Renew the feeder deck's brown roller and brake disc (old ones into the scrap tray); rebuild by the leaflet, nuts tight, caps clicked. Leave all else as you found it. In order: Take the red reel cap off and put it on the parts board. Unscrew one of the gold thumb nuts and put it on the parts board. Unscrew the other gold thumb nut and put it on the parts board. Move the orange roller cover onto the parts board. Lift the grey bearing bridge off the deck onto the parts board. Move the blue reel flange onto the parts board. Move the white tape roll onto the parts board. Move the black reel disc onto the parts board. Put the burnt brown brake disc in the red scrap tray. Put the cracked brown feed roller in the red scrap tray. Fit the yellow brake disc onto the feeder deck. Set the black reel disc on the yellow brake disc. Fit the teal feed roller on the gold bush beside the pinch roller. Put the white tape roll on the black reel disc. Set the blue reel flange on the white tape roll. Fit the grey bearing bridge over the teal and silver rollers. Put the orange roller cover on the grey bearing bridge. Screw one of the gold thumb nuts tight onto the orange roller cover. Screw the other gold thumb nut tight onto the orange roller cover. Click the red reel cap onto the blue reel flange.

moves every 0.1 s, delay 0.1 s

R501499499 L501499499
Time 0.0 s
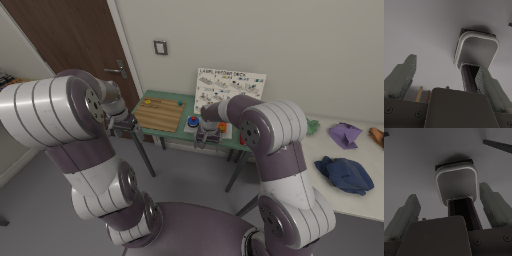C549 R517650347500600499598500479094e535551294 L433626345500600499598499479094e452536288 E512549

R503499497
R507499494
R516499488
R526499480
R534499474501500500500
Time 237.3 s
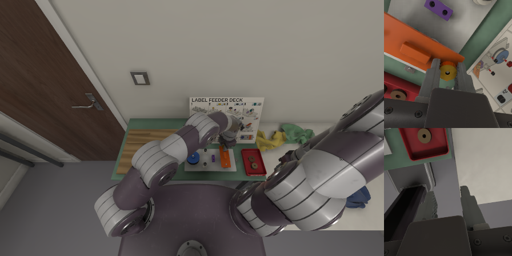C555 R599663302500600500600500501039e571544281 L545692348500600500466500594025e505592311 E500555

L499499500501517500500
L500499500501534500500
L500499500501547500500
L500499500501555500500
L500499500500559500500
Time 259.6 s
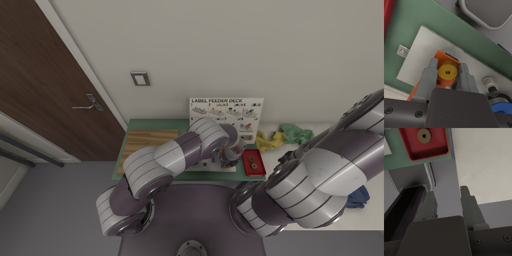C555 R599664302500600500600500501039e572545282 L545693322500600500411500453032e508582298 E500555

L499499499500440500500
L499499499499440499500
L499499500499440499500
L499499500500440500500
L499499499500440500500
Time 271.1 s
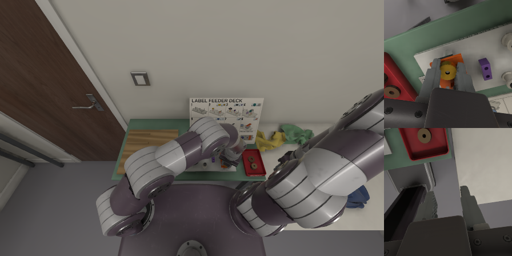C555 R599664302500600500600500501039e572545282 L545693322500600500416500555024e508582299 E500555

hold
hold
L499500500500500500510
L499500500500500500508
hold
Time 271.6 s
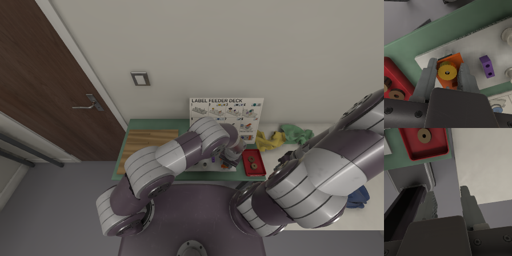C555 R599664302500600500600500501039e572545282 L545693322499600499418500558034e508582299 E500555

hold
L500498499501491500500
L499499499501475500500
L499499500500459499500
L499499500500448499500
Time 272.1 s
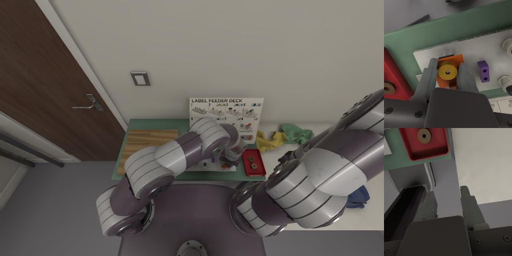C555 R599664302500600500600500501039e572545282 L545693322499600500410499543032e508582299 E500555

L499499499500442500500
L499500499500440500500
L499499499500440500500
L499499499499440499500
L499499499500441499500
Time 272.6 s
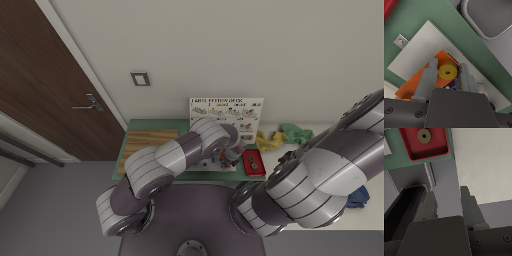C555 R599664302500600500600500501039e572545282 L545693322500600500424500435032e508582299 E500555

L499500500500440500500
L499499499499440500500
L499499499499440500500
L499499499500440500500
L499499500500441500500
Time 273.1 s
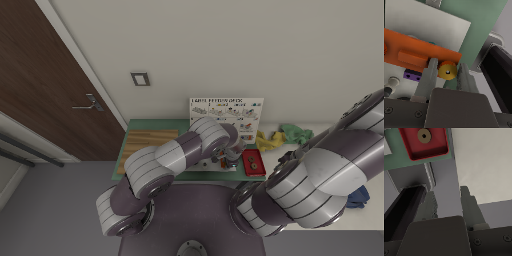C555 R599664302500600500600500501039e572545282 L545693322500600499514499401032e508582299 E500555

L499499500500441499500
L499500499500440499500
L499500499500439500500
L499499499500440500500
L500499499500440499500
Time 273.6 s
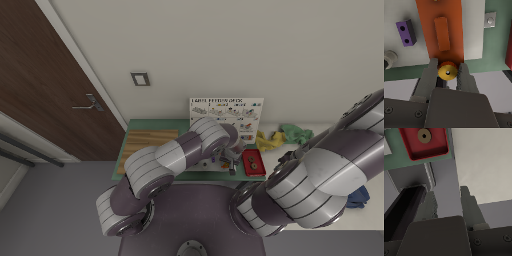C555 R599664302500600500600500501039e572545282 L545693322500600500598500480032e508582299 E500555

L499499499500441499500
L499499499500440499500
L499499500500440500500
L499499500499440500500
L499499499500440499500
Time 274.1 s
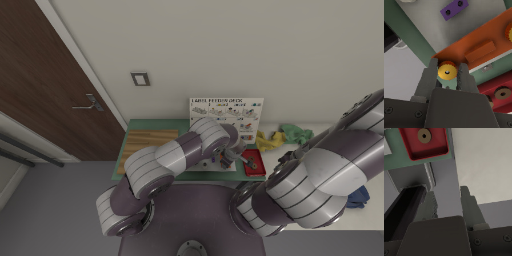C555 R599664302500600500600500501039e572545282 L545693322500600500562500579032e508582299 E500555

L499499499500445499500
L499499499500453500500
L499500500500466500468
L499500499500484500500
hold
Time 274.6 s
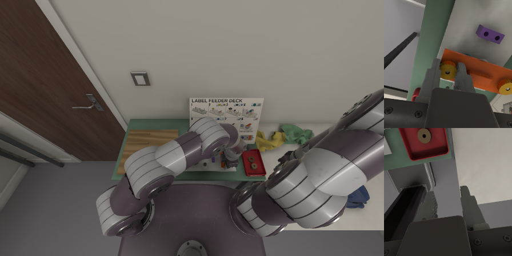C555 R599664302500600500600500501039e572545283 L545693322500600500484500599025e508582299 E500555

hold
L499499500500509500500
L499499500500525500500
L499499500500541500500
L499499500500552500500
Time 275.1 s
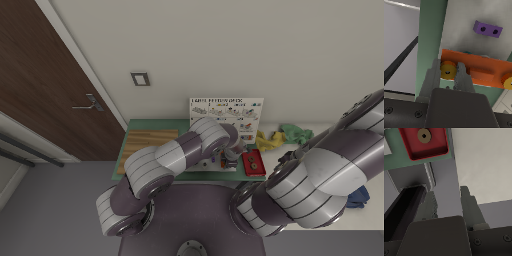C555 R599664302500600500600500501039e572545283 L545693322500600500507500600024e508582299 E500555

L499499500500558500500
L499499500501560500500
L499499500501560500500
L499500500501559500500
L499499500501560500500
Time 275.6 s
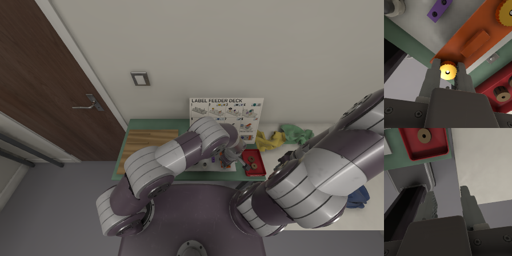C555 R598664302500600500600500501039e572545282 L545693322500600500591500541024e508581299 E500555

L499499500501560500500
L499499500501560500500
L499499500501560500500
L499499500501560500500
L499499500501560500500
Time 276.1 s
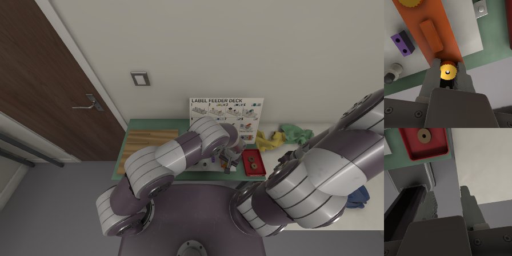C555 R598664302500600500600500501039e572545282 L545693322500600499577500437024e508582299 E500555

Re502500500 L499499500501561500500e498503498
L499499500501560500500
L499499500501560500500
L499499500501560500500
L499499500501560499500
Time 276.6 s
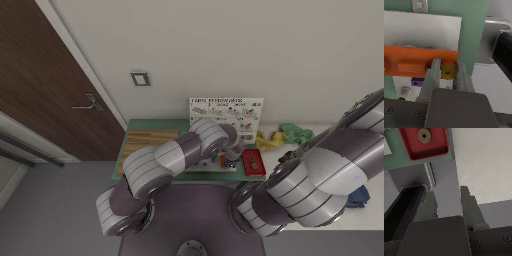C555 R598664302500600500600500501039e572544283 L545693322499600499477499403024e508582299 E500555

L499499500501560499500
L499500500501561500500
L499500500501560500500
L499500500501560499500
L499499500501560499500
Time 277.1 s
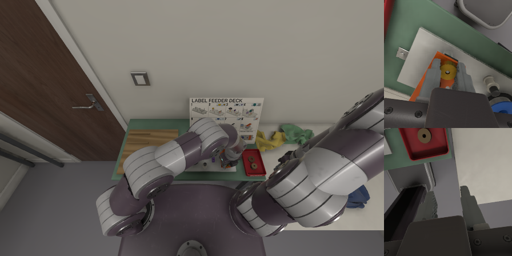C555 R598664302500600500600500501039e573544283 L545693322499600499403499478024e508582299 E500555

L499499500501556499500
L499499500501548499500
L499499500501533500500
L499499500500515500500
hold
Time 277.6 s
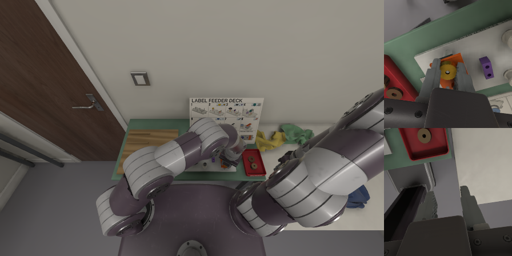C555 R598664302500600500600500501039e573544283 L545693322500600500418500557024e508582299 E500555

hold
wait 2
L499499500500500500510
L499499500500500500508
hold
L499500499
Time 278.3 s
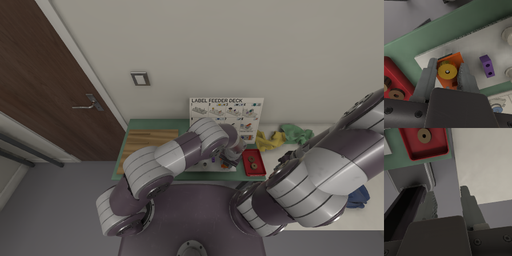C555 R599664302500600500600500501039e573544283 L545693322499600500418500558032e508582299 E500555

L499500499500493500500
L499499499500482500500
L499499499500468499500
L499499499500454499500
L499499499500446500500
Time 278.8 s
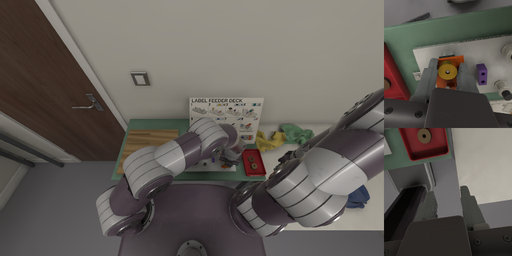C555 R598664302500600500600500501039e573544282 L545693322500600500403500526032e508582299 E500555

L499499499500443500500
L499499499500442500500
L499499499500442500500
L499499499500443500500
L499500499499442500500
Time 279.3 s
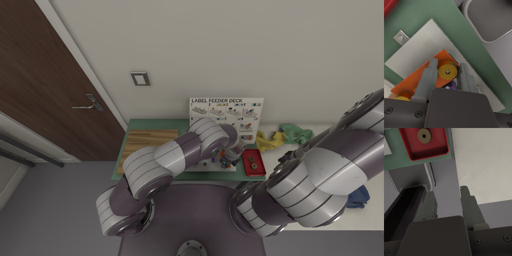C555 R599664302500600500600500501039e573544282 L545693322500600500430500428032e508582298 E500555

L499500500499442500500
L499499500500442500500
L499499499500443500500
L499499499500442499500
L499499499500442499500
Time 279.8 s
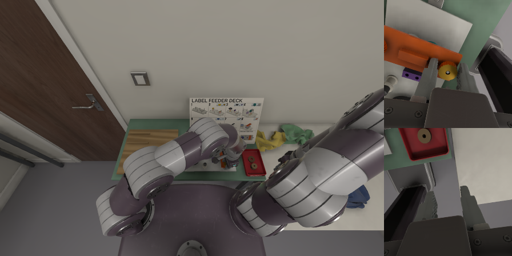C555 R599664302500600500600500501039e573544282 L545693322500600500529500404032e508582299 E500555

L499499499500442500500
L499499499500443500500
L499499500500443499500
L499500500500443499500
L499500499499442500500
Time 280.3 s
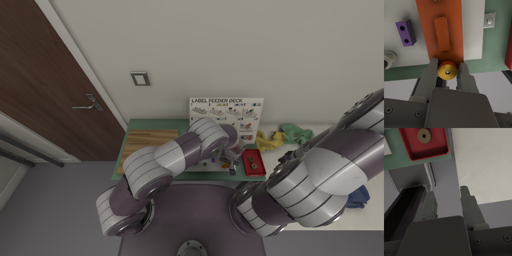C555 R599664302500600500600500501039e573544282 L545693322500600500595500469032e508582298 E500555

L499499499499442500500
L499499499500443499500
L499499499500449499500
L499499499500460500500
L499499500500475500468
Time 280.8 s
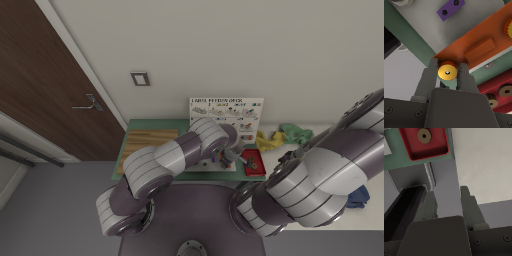C555 R599664302500600500600500501039e573544283 L545693322500600500570500572032e508582299 E500555

L499499499500489500500
hold
hold
L500499500500507500500
L500499500500518500500
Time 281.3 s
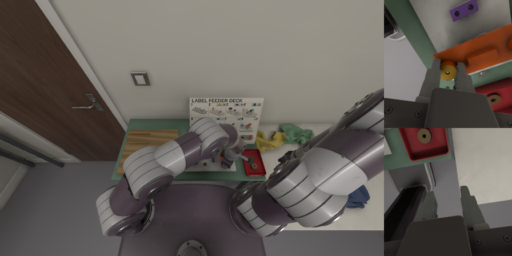C555 R599664302500600500600500501039e573544282 L545693322500600500558500581024e508582298 E500555

L500499500500532500500
L500499500501546500500
L499499499501555500500
L499499499500558500500
L499499499500558500500
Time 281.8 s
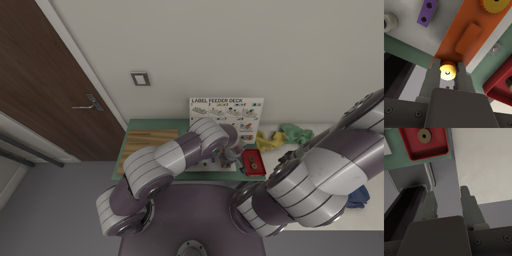C555 R599664302500600500600500501039e573544282 L545693322500600500598500519024e508582298 E500555

L499499499500557500500
L499499499500557500500
L499499499501558500500
L499499499501558500500
L499499499501557500500
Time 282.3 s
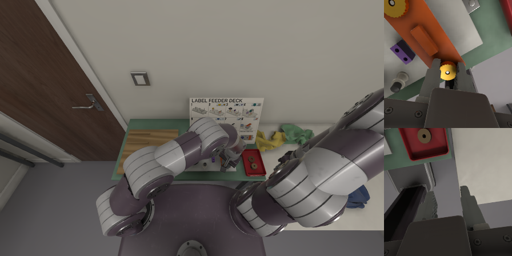C555 R598664302500600500600500501039e573544282 L545693322500600499564499423024e508582299 E500555

L499499500501558500500
L499499500501558500500
L499499500501558500500
L499499500501558500500
L499499500501557500500
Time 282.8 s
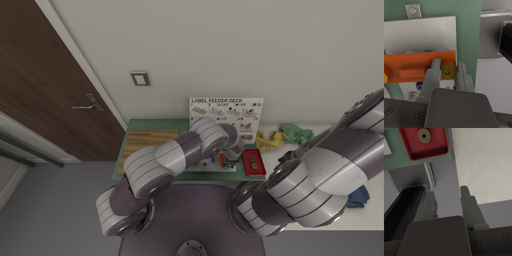C555 R598664302500600500600500501039e572544283 L545693322500600499463499407024e508582299 E500555

L499499500501557500500
L499499500501558500500
L499499500501558499500
L499499500501553499500
L499499500501542500500
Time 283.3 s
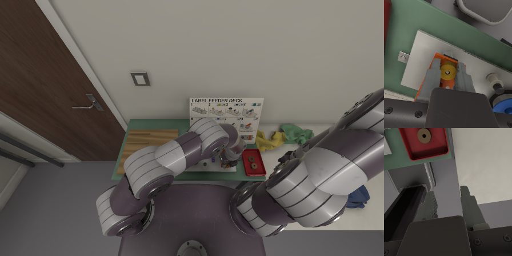C555 R599664302500600500600500501039e573544283 L545693322500600500401500484026e508582299 E500555

L499499499500528500500
L499499499500513500500
hold
hold
L499499499500501500510
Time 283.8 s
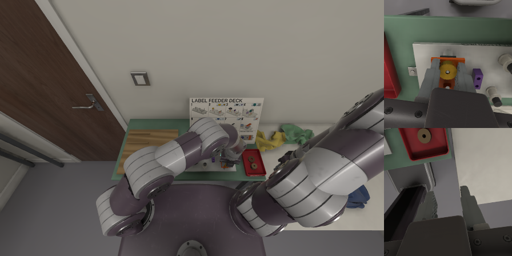C555 R598664302500600500600500501039e573544282 L545693322500600500401500517026e508582299 E500555

L499499499500501500506
hold
hold
L499497499
L499494500
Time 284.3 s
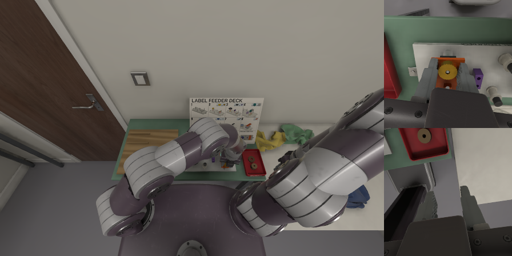C555 R599664302500600500600500501039e573544283 L545693322499600500402499518032e508582299 E500555

L499487500
L499480499
L497479500500497500508
L494485502500491500500
L487491505500482500500
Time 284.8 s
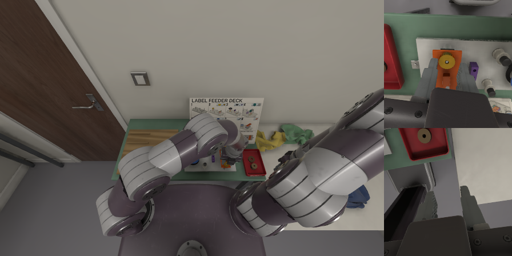C555 R599664302500600500600500501039e573544283 L544685322500600500401500514040e506577298 E500555

L478496508500470500500
L468498513500459500500
L460500516500450500500
L454499519500446500500
L449499521500444500500
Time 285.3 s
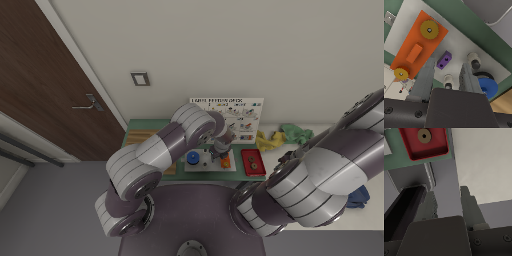C555 R598664302500600500600500501039e573544282 L529684329500600500415500447040e498572301 E500555

L448499522500444500500
L447500521500444500500
L447500521500444501500
L447500521500444501500
L447499522500444501500
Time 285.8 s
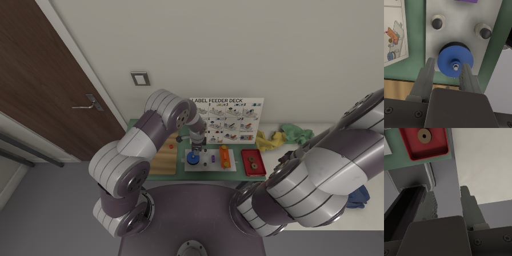C555 R599664302500600500600500501039e573544282 L502684340501600500503500400040e483568309 E500555

L447499522500444500500
L448502521500444500500
L450506520500444501500
L456512518500448501500
L464520515500454501500
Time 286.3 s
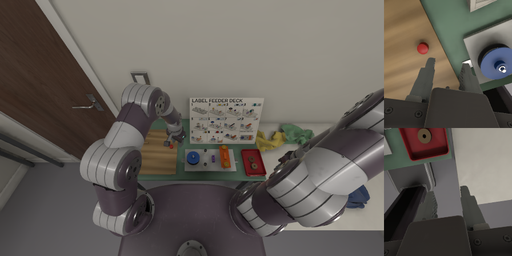C555 R599664302500600500600500501039e573545282 L476686352501600499588499452040e467568317 E500555

L473525510500464501500
L482526506501476501500
L490522503501487500500
L496516500
L499509499
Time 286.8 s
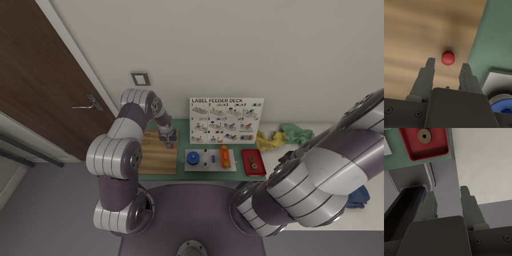C555 R599664302500600500600500501039e573544282 L466698356501600499600499499040e460578325 E500555

hold
hold
hold
L500503500
L500506500
L500510499
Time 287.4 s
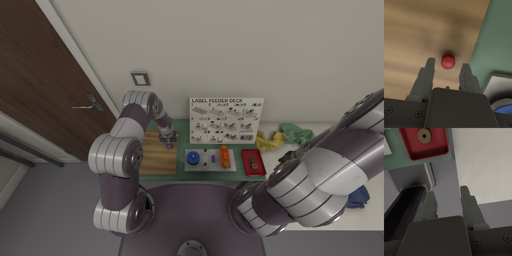C555 R599664302500600500600500501039e573544282 L466701356500600500600500499040e461581326 E500555

L499513499
L499512499
L499508499
L500504499
hold
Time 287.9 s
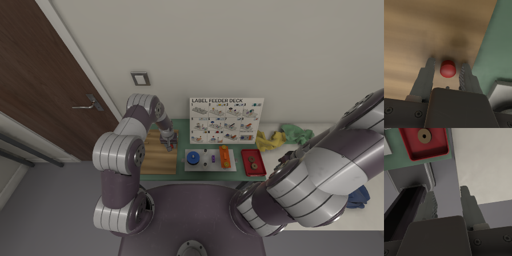C555 R599664302500600500600500501039e573544282 L466706356500600500600500499040e461586328 E500555

hold
L499499499500500500460
hold
hold
hold
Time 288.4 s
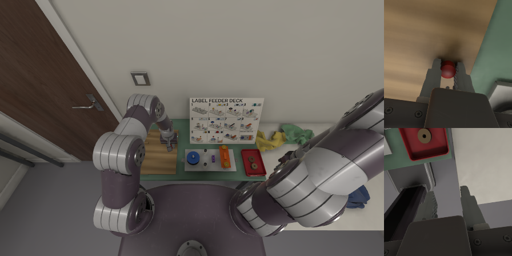C555 R599664302500600500600500501039e573544282 L466706356500600500600500499023e461586328 E500555

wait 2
L499493499
L499485499
L499474499
L500466498
L504461497
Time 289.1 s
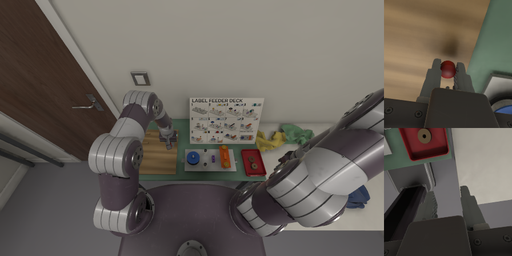C555 R599664302500600500600500501039e573544282 L466699356500600500600500499023e461581326 E500555

L509462494
L518471488
L526481482
L534491477
L538497475
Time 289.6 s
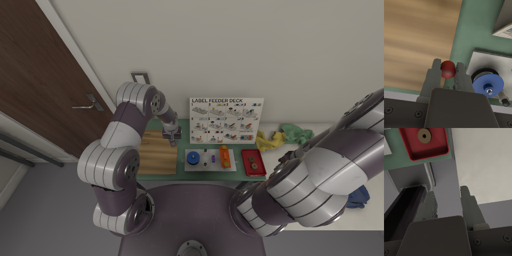C555 R599664302500600500600500501039e573545282 L473684352500600500600500499023e465567317 E500555

L540499474
L539500473
L536500475
L531500479
L522502484
